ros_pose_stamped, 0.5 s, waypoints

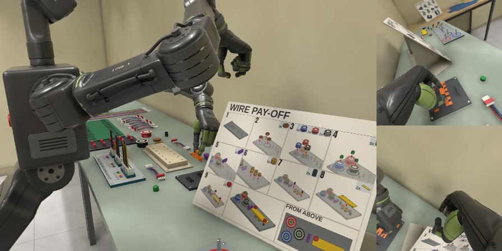R 503 -196 325, 0 0 -100, 100 0 0, 7, tips 17 31 107, 18 62 108, 7 44 74, -10 40 66, -21 39 60. L 438 -89 96, -31 -1 -95, -1 100 0, 7, tips 15 -29 124, 16 -59 126, 7 -44 65, -9 -41 58, -21 -40 52. Base. Camera 10 -964 424, 40 88 -24, 91 -42 -5
right_pose: {position: {x: 0.5028, y: -0.1955, z: 0.3246}, orientation: {x: 0.708, y: 0.706, z: 0.001, w: 0.001}}
right_gripper: {position: 0.0071}
right_thumb: {thumb_x: 0.0171, thumb_y: 0.0309, thumb_z: 0.1065}
right_index: {index_x: 0.0178, index_y: 0.0624, index_z: 0.1076}
right_middle: {middle_x: 0.0066, middle_y: 0.0435, middle_z: 0.0738}
right_ring: {ring_x: -0.0102, ring_y: 0.0401, ring_z: 0.0659}
right_little: {little_x: -0.0212, little_y: 0.0391, little_z: 0.0595}
left_pose: {position: {x: 0.4375, y: -0.0891, z: 0.0965}, orientation: {x: 0.003, y: -0.988, z: 0.003, w: 0.154}}
left_gripper: {position: 0.0069}
left_thumb: {thumb_x: 0.0153, thumb_y: -0.0292, thumb_z: 0.1240}
left_index: {index_x: 0.0163, index_y: -0.0586, index_z: 0.1257}
left_middle: {middle_x: 0.0067, middle_y: -0.0436, middle_z: 0.0650}
left_ring: {ring_x: -0.0095, ring_y: -0.0408, ring_z: 0.0577}
left_little: {little_x: -0.0213, little_y: -0.0405, little_z: 0.0522}
base: {forward: 0.0000, left: 0.0000, turn_left: 0.000}

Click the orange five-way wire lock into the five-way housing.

right_pose: {position: {x: 0.5027, y: -0.1951, z: 0.3262}, orientation: {x: 0.708, y: 0.706, z: 0.001, w: 0.002}}
right_gripper: {position: 0.0074}
right_thumb: {thumb_x: 0.0170, thumb_y: 0.0308, thumb_z: 0.1066}
right_index: {index_x: 0.0174, index_y: 0.0624, index_z: 0.1075}
right_middle: {middle_x: 0.0066, middle_y: 0.0439, middle_z: 0.0732}
right_ring: {ring_x: -0.0103, ring_y: 0.0400, ring_z: 0.0659}
right_little: {little_x: -0.0215, little_y: 0.0391, little_z: 0.0591}
left_pose: {position: {x: 0.4099, y: -0.0323, z: 0.1154}, orientation: {x: 0.002, y: -0.988, z: 0.002, w: 0.157}}
left_gripper: {position: 0.0000}
left_thumb: {thumb_x: 0.0171, thumb_y: -0.0459, thumb_z: 0.1188}
left_index: {index_x: 0.0190, index_y: -0.0423, index_z: 0.1191}
left_middle: {middle_x: 0.0068, middle_y: -0.0446, middle_z: 0.0628}
left_ring: {ring_x: -0.0103, ring_y: -0.0422, ring_z: 0.0560}
left_little: {little_x: -0.0215, little_y: -0.0419, little_z: 0.0503}
